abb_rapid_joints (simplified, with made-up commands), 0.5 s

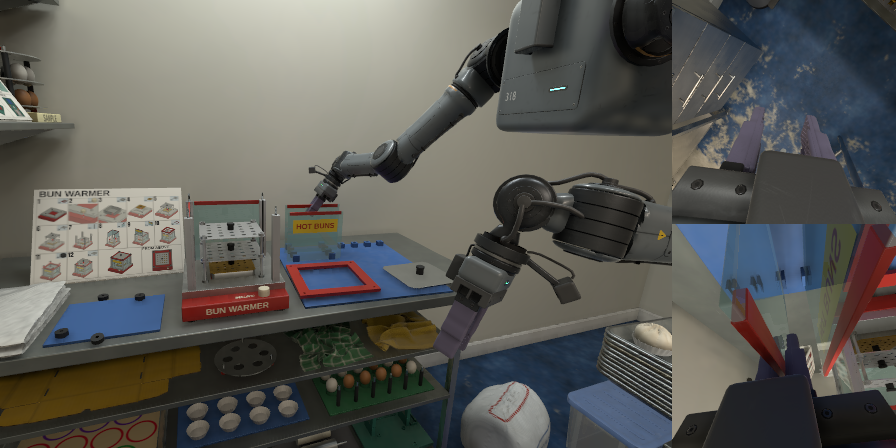R joints 39 14 80 66 14 -84 75, 452 -687 186, 56 7 -83, -20 98 -5, 8. L joints -33 4 3 137 -37 -82 -9, 296 225 208, 34 0 -94, -68 -69 -25, 42. Torso joints 664. Base. Camera 520 652 482, -12 -96 -25, -99 11 5
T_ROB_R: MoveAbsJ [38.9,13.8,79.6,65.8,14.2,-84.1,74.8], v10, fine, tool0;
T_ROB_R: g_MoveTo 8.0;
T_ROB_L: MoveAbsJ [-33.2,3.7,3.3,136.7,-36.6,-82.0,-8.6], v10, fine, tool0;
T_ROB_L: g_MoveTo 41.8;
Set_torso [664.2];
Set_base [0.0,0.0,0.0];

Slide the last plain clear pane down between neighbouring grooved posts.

T_ROB_R: MoveAbsJ [50.0,6.2,76.3,75.2,22.5,-66.7,86.2], v300, fine, tool0;
T_ROB_R: g_MoveTo 0.0;
T_ROB_L: MoveAbsJ [-33.2,3.8,3.3,136.7,-36.6,-82.0,-8.6], v10, fine, tool0;
Set_base [0.2,0.1,0.0];
